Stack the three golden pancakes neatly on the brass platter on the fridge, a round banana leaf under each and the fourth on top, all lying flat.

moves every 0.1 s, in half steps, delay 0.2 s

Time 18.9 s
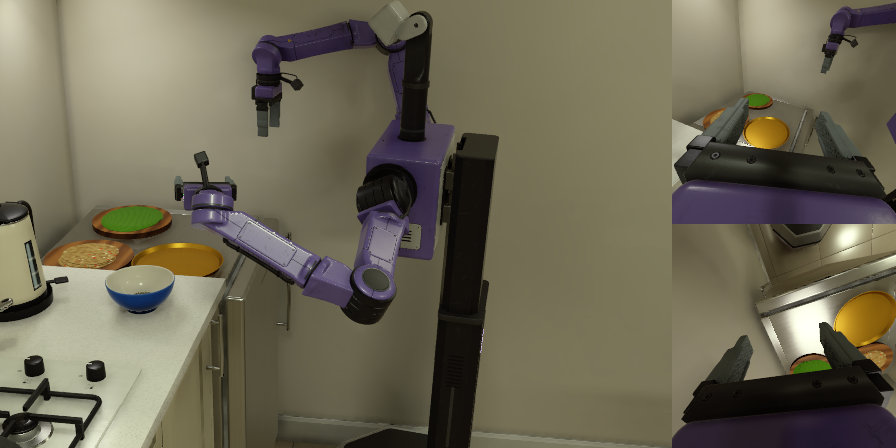C522 R457655805500600500477500403094e540587812 L433646668476507597597505524094e522675599

hold
B500500502
B500500506
B500500513
B500500521
B500500528
B500500534
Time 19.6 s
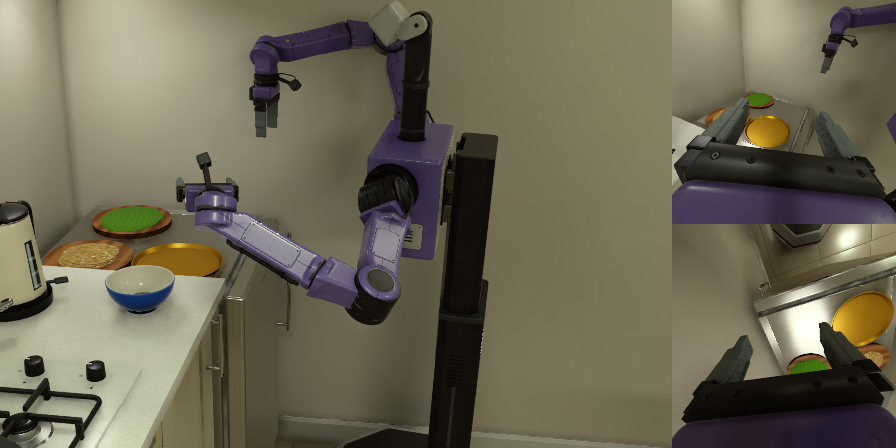C522 R455655803500600500480500402094e539587811 L435646665474507596596505526094e524675598

R500500498 L502500498 B500500540
R500500498 L502500498 B500500546
B500500551
B500500556
B500500561
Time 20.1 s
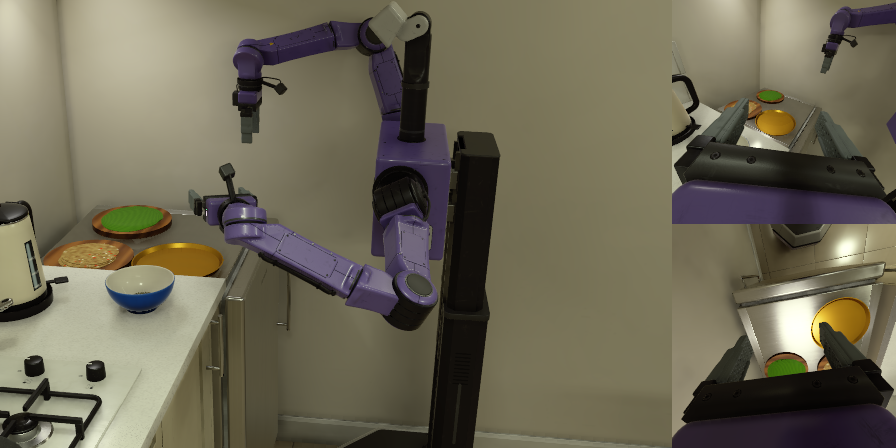C522 R445655786500600500494500400094e527587807 L444646647460507591592505540094e541675594

B500500566
R500500498 B500500570
L502500498 B500500574
B500500578
B500500580
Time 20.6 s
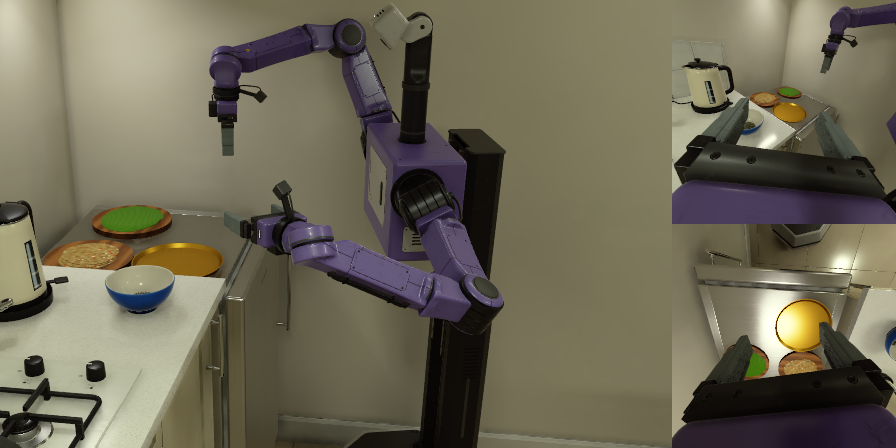C522 R433655756500600500518500402094e509587797 L466646621439507579579505561094e571675593

B500500582
B500500584
B500500586
R500498500 B500500587
B500500587
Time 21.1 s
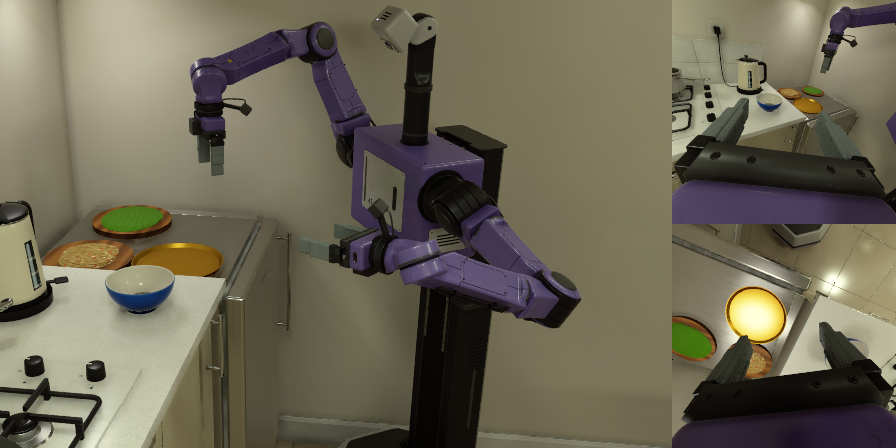C522 R430655716500600500547500412094e489588777 L502646596418507557558505582094e610675601

B500500586
B500500585
L500498502 B500500584
B500500583
B500500580
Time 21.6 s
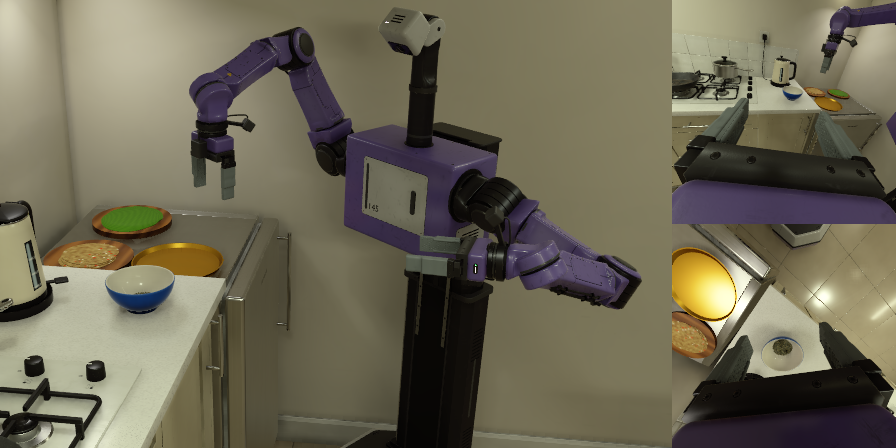C522 R439655674500600500572500431094e476588751 L545646584404507529529505596094e646675622

B500500577
R500500502 B500500573
B500500569
B500500565
L498500500 B500500560
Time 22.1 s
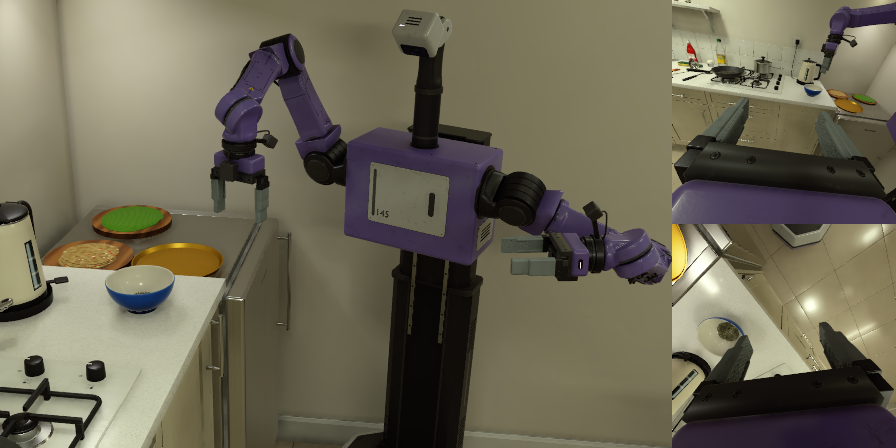C522 R458655641500600500589500454094e472588725 L586646584400507500501505600094e672675651

L498500500 B500500555
B500500549
R498500502 B500500544
B500500538
B500500532
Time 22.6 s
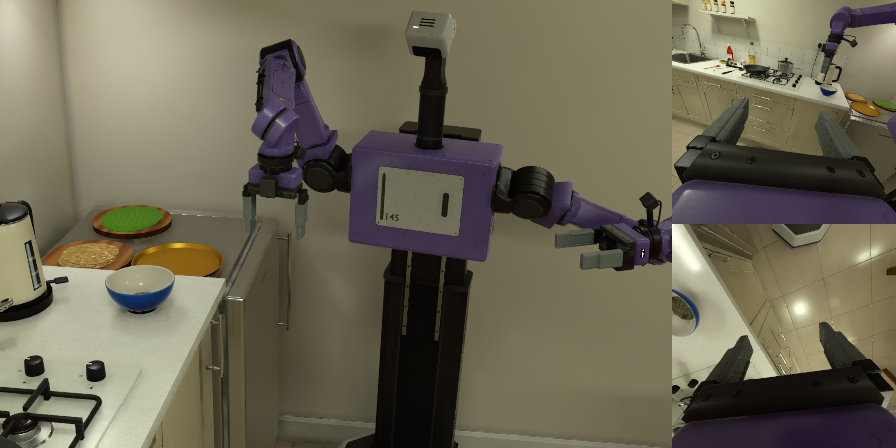C522 R478655621500600500596500474094e473587705 L614646592402507479480505598094e685675676

R498500500 L498500500 B500500525
B500500518
R496500500 L496500498 B500500511
B501500505
B507500501
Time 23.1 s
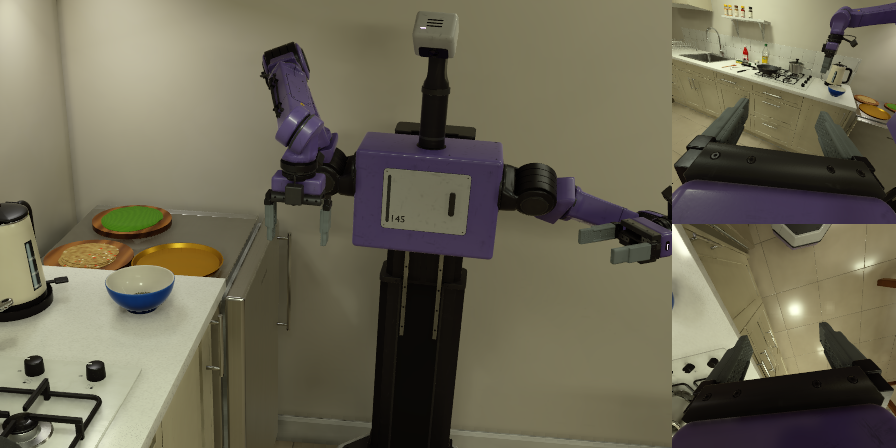C522 R488655613500600500599500483094e476587696 L626646598405507470470505595094e689675690

B518500500
B533500500
B546500500
B555500500
B560500501
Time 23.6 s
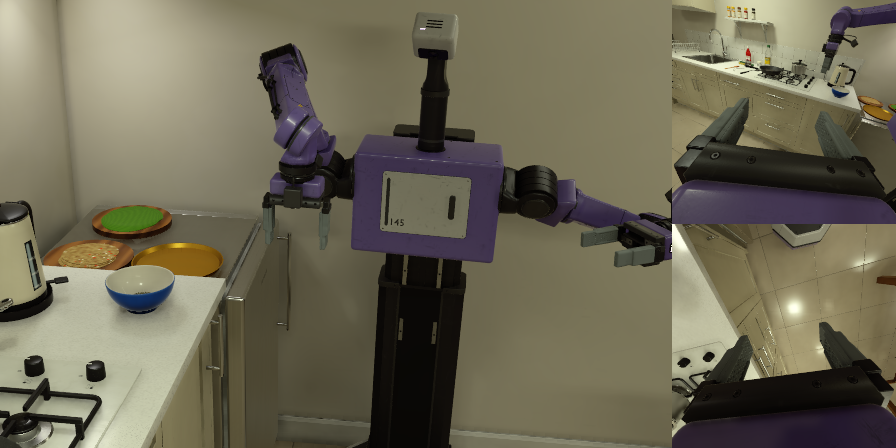C522 R487654605500600499599500484094e475587688 L625645590405507469470506595094e688675684

B561500501
B558500501
L500498504 B551500500
B542500500
B529500500
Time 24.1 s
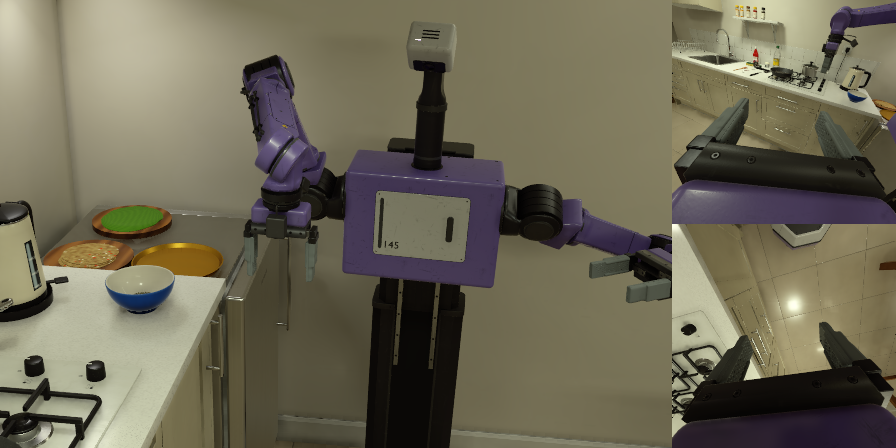C522 R482655572500600500599500484094e470587657 L620646557405507469470505595094e684675654

B514500500
B503500497
B499500490
B499500480
R498502498 L496500496 B500500470
